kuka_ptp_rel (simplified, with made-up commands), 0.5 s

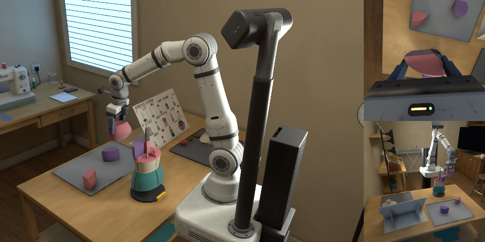R joints -5 14 108 -4 48 -4, 562 35 366, 18 -4 -98, 19 -98 7, 79. Torso joints 599. Base. Camera -305 964 977, 46 -78 -42, -86 -52 4

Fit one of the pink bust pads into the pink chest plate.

PTP_REL {A1 -0.43, A2 -12.23, A3 18.44, A4 -3.26, A5 -5.99, A6 14.46}
GRIP(72.6)
